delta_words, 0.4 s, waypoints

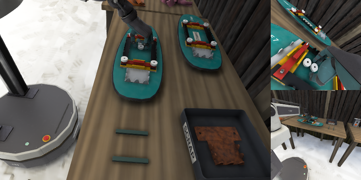R 71 435 679, 0 100 0, 100 0 -9, 34, tips 15 23 121, 24 71 123, 6 72 123, -9 32 78, -18 32 70. Base. Camera 1338, 8 73 68, 99 -10 0

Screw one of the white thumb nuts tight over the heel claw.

R down 2 away 1 close 5t500504500i500496500m500496500r500500499l500500501 B500500500
